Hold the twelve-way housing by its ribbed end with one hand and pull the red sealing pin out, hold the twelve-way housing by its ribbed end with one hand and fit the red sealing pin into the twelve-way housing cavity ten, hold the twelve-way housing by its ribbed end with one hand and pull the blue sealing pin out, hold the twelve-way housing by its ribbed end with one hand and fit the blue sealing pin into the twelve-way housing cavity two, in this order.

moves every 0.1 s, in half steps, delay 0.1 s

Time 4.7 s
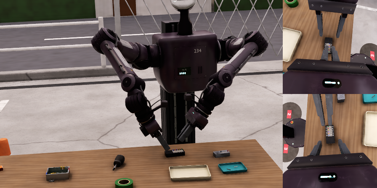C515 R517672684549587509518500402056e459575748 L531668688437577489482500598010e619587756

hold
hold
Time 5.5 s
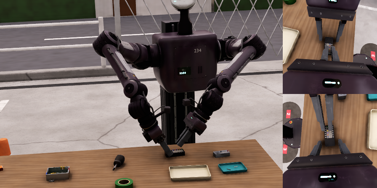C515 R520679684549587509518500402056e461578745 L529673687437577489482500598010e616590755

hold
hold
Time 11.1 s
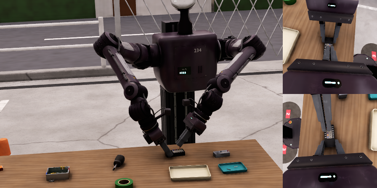C515 R520681684550586509519500402034e461580744 L529673687437577488482501598002e616591755

L490492490
L488498490
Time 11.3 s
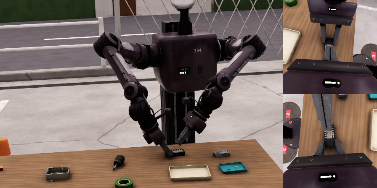C515 R520681684550586509519500402034e461580744 L529671687437577488482501598002e616590755

L490504492
L495508495
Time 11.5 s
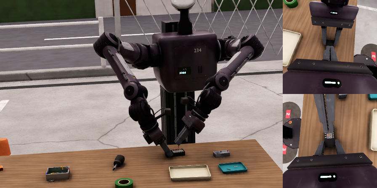C515 R520681684550586509519500402034e461580744 L527671685437577488482500598002e614591755

L500508498
hold
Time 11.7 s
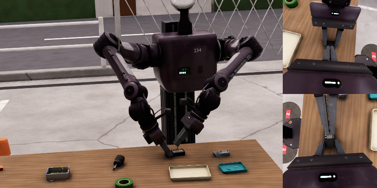C515 R520681684550586509519500402034e461580744 L526672685437577488482500598002e613592754

hold
L500500502
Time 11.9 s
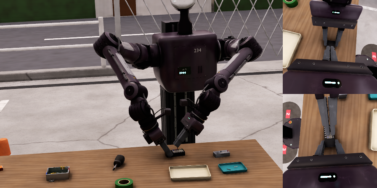C515 R520681684550586509519500402034e461580744 L526672684437577488482500598002e612592754

hold
hold
L500504500
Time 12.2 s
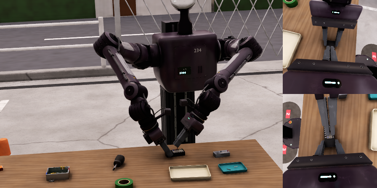C515 R520681684550586509519500402034e461580744 L526672684437577488482500598002e612592754

L500508500
L500508500
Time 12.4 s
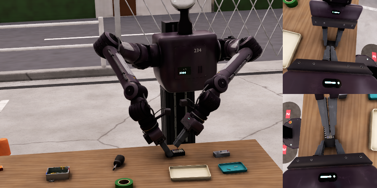C515 R520681684550586509519500402034e461580744 L526672684437577488482500598002e612593754

L502506502
L502506502
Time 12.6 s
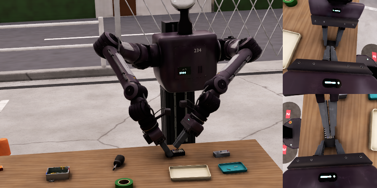C515 R520681684550586509519500402034e461580744 L526673684437577488482500598002e612593754

L502506502
hold
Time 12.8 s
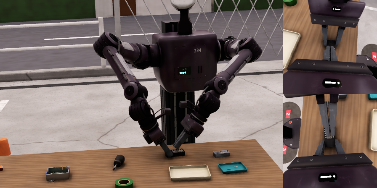C515 R520681684550586509519500402034e461580744 L526674684437577488482500598002e612594754

hold
hold
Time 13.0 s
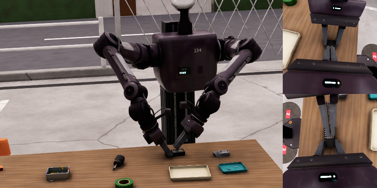C515 R520681684550586509519500402034e461580744 L526674684437577488482500598002e612594754

hold
L502504502499500504500
L502508502500500508500
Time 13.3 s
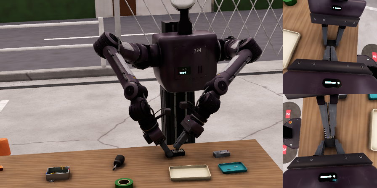C515 R520681684550586509519500402034e461580744 L526674684437577488482501598002e612594754

L502506502
L502502502500500500510
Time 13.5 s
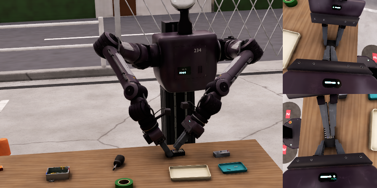C515 R520681684550586509519500402034e461580744 L526675684435575488482501598002e614595754

L502502502500500500508
hold
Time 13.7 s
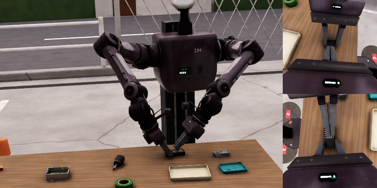C515 R520681684550586509519500402034e461580744 L526675684434574488482500598002e614595754

hold
hold
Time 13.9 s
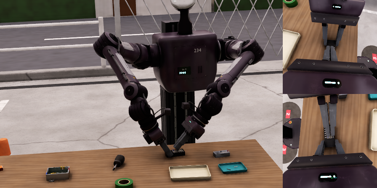C515 R520681684550586509519500402034e461580744 L526675684433574488482500598002e614596754

hold
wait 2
L500496502502500489500
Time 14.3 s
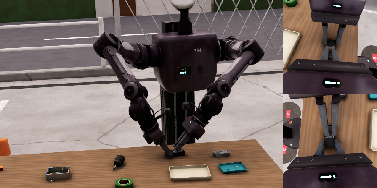C515 R520681684550586509519500402034e461580744 L526675684434574488482500598009e614596754

L500494502504500479500
L498490500504500477500
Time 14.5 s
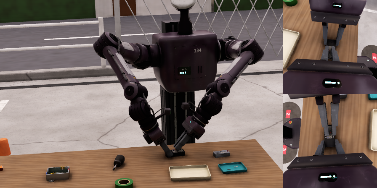C515 R520681684550586509519500402034e461580744 L526675684434574488482500598009e613595754

L500492502503500475500
L502496508504500471500
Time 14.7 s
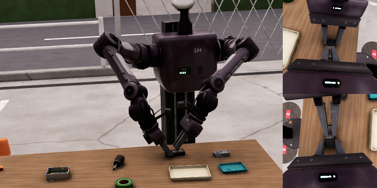C515 R520681684550586509519500402034e461580744 L526674684443581490482500598009e608592754

L500502512506500468500e426498507
L500504510504498479500
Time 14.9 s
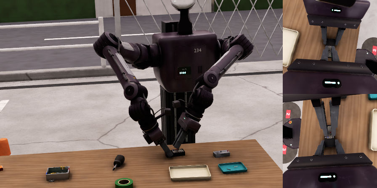C515 R520681684550586509519500402034e461580744 L526674685452587491482501598009e601589755

L499506506
L505508503500500498500
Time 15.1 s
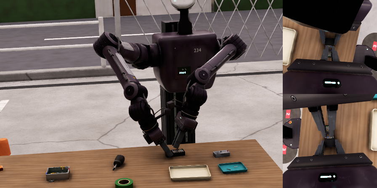C515 R520681684550586509519500402034e461580744 L525674686460591492482500598009e596589755

L505510503
L503514504
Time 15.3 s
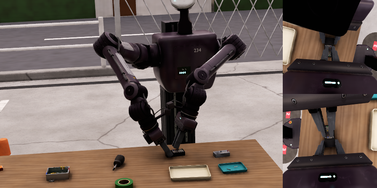C515 R520681684550586509519500402034e461580744 L526675686461592492482501598010e596589755

L503516504502500500500
L503518504
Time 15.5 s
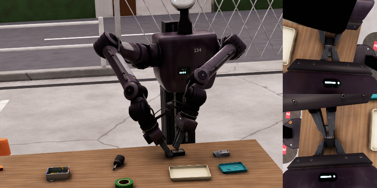C515 R520681684550586509519500402034e461580744 L526675686461592492482501598009e596589755

hold
hold
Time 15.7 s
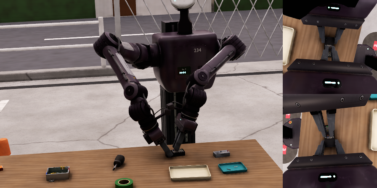C515 R520681684550586509519500402034e461580744 L526676686461592492482501598009e596590755

L502500502499500515500
L500492500496500531500
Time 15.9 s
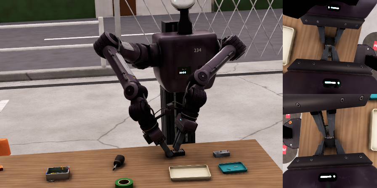C515 R520681684550586509519500402034e461580744 L526676686461592492482501598009e596590755

L487488498493500538500
L477490498493500536500
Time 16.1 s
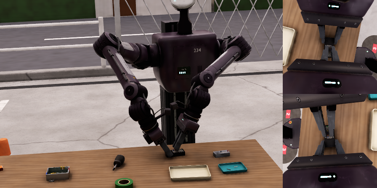C515 R520681684550586509519500402034e461580744 L526676686454589491482500598009e604592754

L480496500496500523500
L490502500
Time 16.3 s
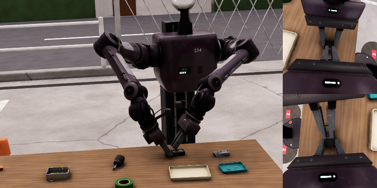C515 R520681684550586509519500402034e461580744 L523675686440579488482500598009e610595754

hold
hold
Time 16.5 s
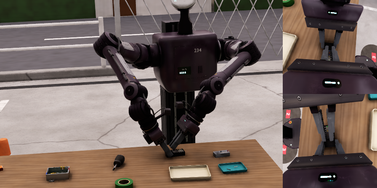C515 R520681684550586509519500402034e461580744 L522675686437577488482500598009e611597754

L502500502
hold
hold
